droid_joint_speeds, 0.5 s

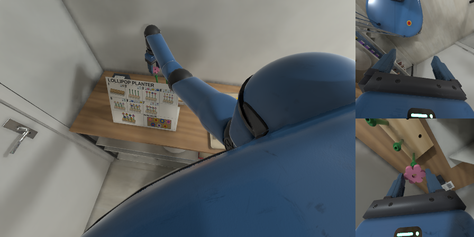R joints 11 59 42 3 -94 -26, 745 -327 224, 13 3 -99, -27 96 0, 55. L joints 0 -52 143 0 -92 0, 137 215 73, 0 0 -100, 0 100 0, 94. Torso joints 715. Base. Camera 84 -38 824, 41 -29 -87, -58 -82 0

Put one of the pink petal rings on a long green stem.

[0.00, 0.01, -0.19, 0.00, 0.18, -0.01, 0.52, 0.00, 0.00, 0.00, 0.00, 0.00, 0.00, 0.00, 0.000, 0.000, 0.000, 0.000]
